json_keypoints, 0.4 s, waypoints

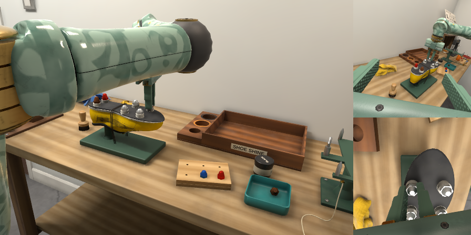R 581 -59 916, 1 -1 -100, -92 -39 -1, 17. L 349 337 1055, 75 -65 -7, -65 -76 -1, 110. Base. Camera -1 -551 1189, 76 52 -38, 57 -82 3
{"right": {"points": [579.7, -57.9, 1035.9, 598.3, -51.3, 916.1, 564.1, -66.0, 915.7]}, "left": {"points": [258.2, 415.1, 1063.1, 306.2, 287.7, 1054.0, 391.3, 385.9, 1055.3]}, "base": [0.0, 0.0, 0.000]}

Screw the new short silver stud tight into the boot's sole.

{"right": {"points": [579.3, -58.3, 1035.5, 602.6, -50.2, 915.7, 558.9, -68.0, 915.3]}, "left": {"points": [257.9, 414.8, 1063.2, 305.9, 287.3, 1054.1, 391.0, 385.6, 1055.5]}, "base": [0.0, 0.1, 0.000]}
